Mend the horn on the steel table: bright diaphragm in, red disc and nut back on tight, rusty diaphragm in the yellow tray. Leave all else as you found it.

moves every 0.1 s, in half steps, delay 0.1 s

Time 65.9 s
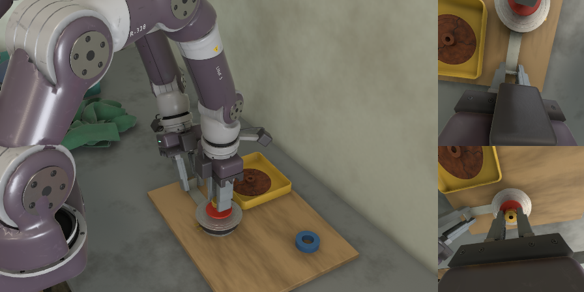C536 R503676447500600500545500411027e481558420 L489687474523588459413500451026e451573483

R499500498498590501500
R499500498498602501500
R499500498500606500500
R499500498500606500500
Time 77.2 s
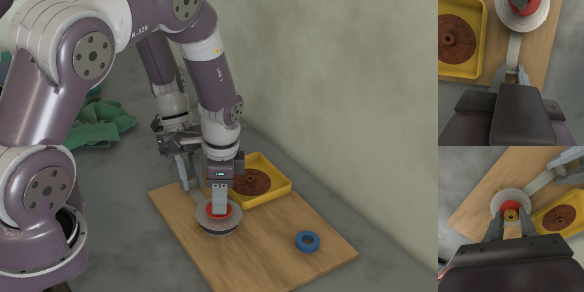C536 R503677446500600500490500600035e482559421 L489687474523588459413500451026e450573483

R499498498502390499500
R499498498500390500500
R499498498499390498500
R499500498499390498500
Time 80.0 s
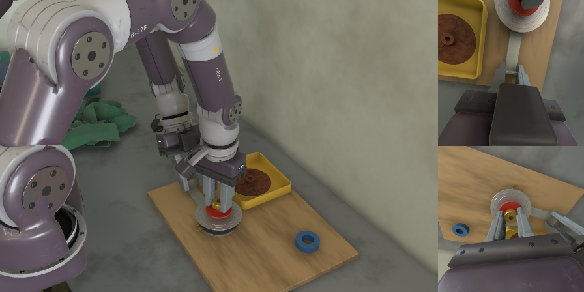C536 R502677446500600499423500564027e482559421 L489687474523588459413500450026e451573483

R502500499501610502500
R502500499503610501500
R502500499502612499500
R502500499500610500500
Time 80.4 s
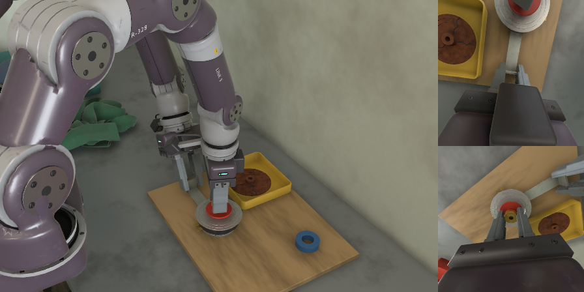C536 R502677446500600499496501600027e482559421 L489687474523588459413500450026e451573483

R502498499500610500500
R502500499500610500500
R501500497501610497500
R501500497501610497500
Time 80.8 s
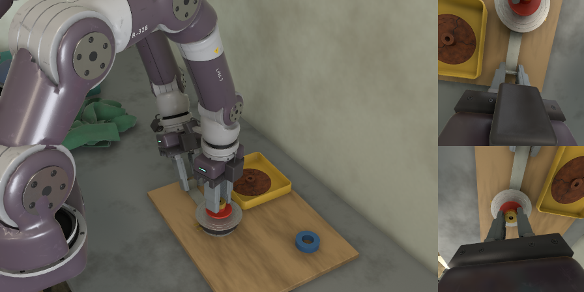C536 R502677447499600499571501571027e482559421 L489687474523588459413500450026e451573483

R501498497500612500500
R501498497500610500500
R501500497500610500500
R500500496500604500500
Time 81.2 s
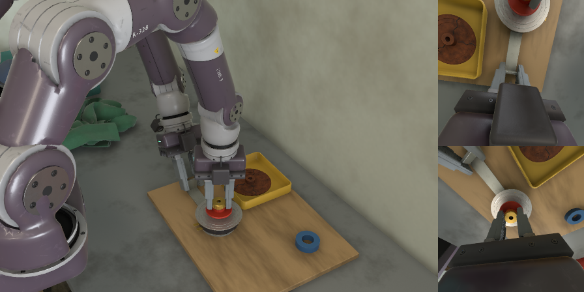C536 R503678447500600500600500495027e482559421 L489687474523588459413500451026e450573483

R500500496500566500500
hold
hold
R498498496500500500500
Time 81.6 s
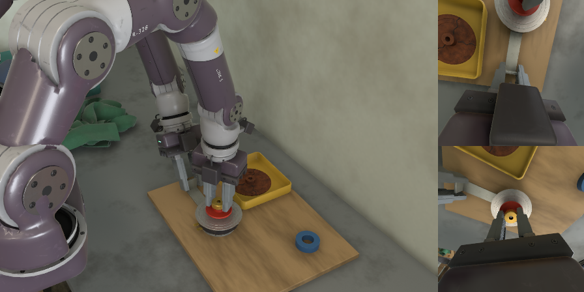C536 R503678447500600500590500457027e482559421 L489687474523588459413500451026e450573483

hold
hold
R498498496500456500510
R498498496500412500508
R501498497500396500500
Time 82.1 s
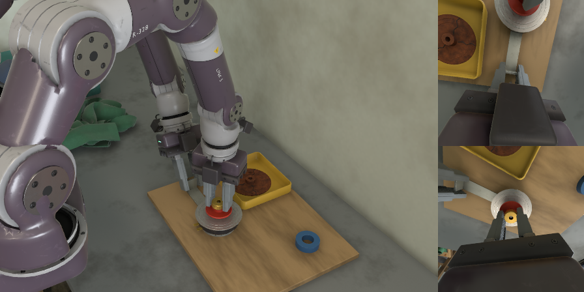C536 R503678447500600500595500468032e482559421 L489687474524588459413500451026e450573483

R499500498500398500500
R499500498500398500500
R497498499500398500500
R497498499502398499500
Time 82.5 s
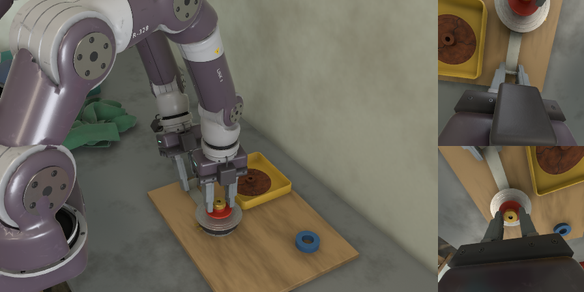C536 R503678446500600500590501544035e482559421 L489687474523588459413500451026e450573483

R499498498502398499500
R499498498500398500500
R499498498500398500500
R497498499500398500500
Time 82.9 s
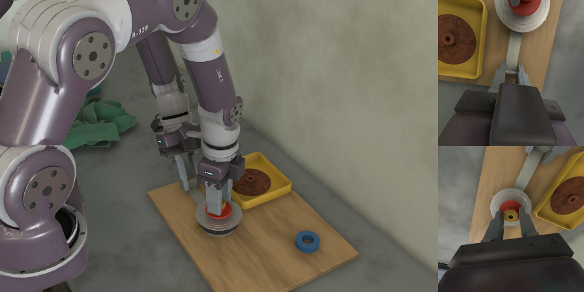C536 R503678446500600500534500594035e482559421 L489687474524588459413500451026e450573483

R497498499500398500500
R499498498500398500500
R499500498500398500500
R499500498502398499500
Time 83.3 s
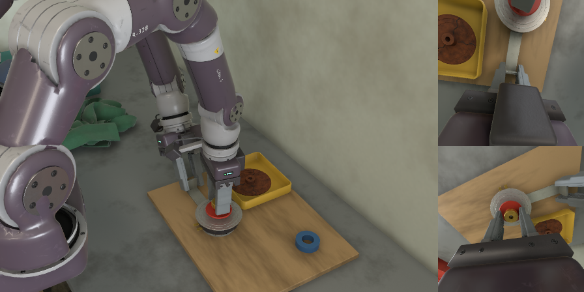C536 R503678446499600500458500591035e482559421 L489687474524588459413500451026e450573483

R497498499502396499500
R499498498499398498500
R499498498499398498500
R498498501500398500500
